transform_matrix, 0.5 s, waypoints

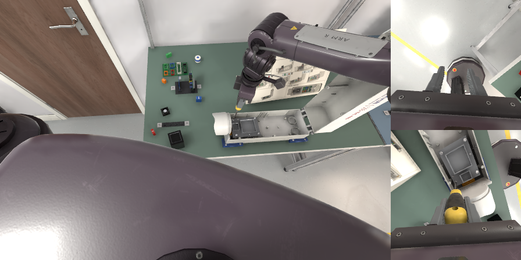R 517 -18 1046, 0 0 -100, -100 -6 0, 31. L 108 539 1055, -1 0 -100, 87 -50 0, 44. Base. Head 20 66. Camera 109 24 1600, 38 14 -91, 34 -94 0
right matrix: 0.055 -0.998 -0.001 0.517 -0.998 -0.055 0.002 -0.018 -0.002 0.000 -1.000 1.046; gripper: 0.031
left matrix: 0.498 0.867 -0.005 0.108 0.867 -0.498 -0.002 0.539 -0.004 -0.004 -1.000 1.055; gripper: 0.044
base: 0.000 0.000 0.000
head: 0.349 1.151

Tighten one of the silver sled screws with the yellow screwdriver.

right matrix: -0.882 -0.472 -0.001 0.519 -0.472 0.882 0.002 -0.019 0.000 0.002 -1.000 1.042; gripper: 0.000
left matrix: 0.498 0.867 -0.006 0.108 0.867 -0.498 -0.002 0.539 -0.004 -0.004 -1.000 1.054
